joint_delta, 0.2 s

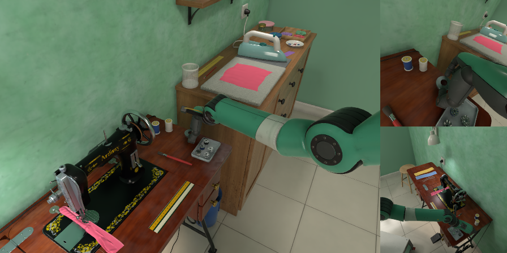R joints -20 40 36 -19 -36 56, 843 266 785, 13 29 -95, 95 -32 3, 25, tips 25 26 133, 25 89 136, 8 55 86. Camera 72 460 1437, 77 -19 -61, -24 -97 0

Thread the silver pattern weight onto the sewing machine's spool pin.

R498484569519449476485t500505499i501493498m500500498
